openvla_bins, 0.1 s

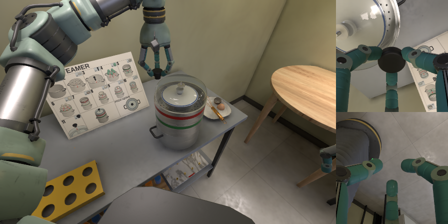R 413 148 352, 1 72 70, 82 40 -41, 30, tips 0 -23 146, 20 12 146, -20 12 146. L -37 -143 510, 0 72 69, -84 38 -40, 32, tips 0 23 146, 20 -12 146, -21 -13 146. Base. Head 14 44. Camera 569, 0 -72 -70

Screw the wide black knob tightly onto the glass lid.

128 128 128 128 128 128 55 128 128 128 128 128 128 128 128 128 144 127 120 128 118 117 30 128 126 126 126 129 126 130 130 126 128 128 128 128 128
